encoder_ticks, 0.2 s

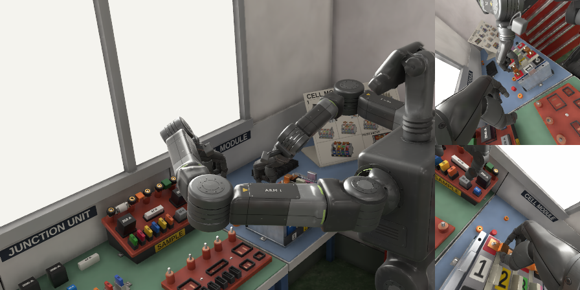R joints 101 9 -97 105 60 -88 101, 443 60 976, -1 0 -100, 100 -4 -1, 9, tips 15 31 124, 16 64 125, 7 45 62, -10 42 56, -22 42 51. L joints 104 53 -92 83 128 -79 -60, 488 233 1055, 0 0 -100, -1 100 0, 24, tips 15 -19 124, 15 -74 126, 6 -43 74, -10 -40 66, -22 -39 59. Torso joints 285. Base. Camera -412 1020 1724, 68 -61 -41, -69 -72 -8
3195,2150,948,3246,2734,1041,3194,9,15,31,124,16,64,125,7,45,62,-10,42,56,-22,42,51,3234,2647,1003,2994,3500,1151,1369,24,15,-19,124,15,-74,126,6,-43,74,-10,-40,66,-22,-39,59,285,0,0,2048

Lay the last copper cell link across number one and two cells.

3195,2150,949,3246,2734,1041,3194,10,15,30,124,16,65,125,7,45,62,-11,42,56,-22,42,50,3234,2647,1003,2995,3500,1151,1370,25,15,-18,125,15,-74,126,6,-43,73,-10,-40,66,-21,-39,59,285,0,0,2048
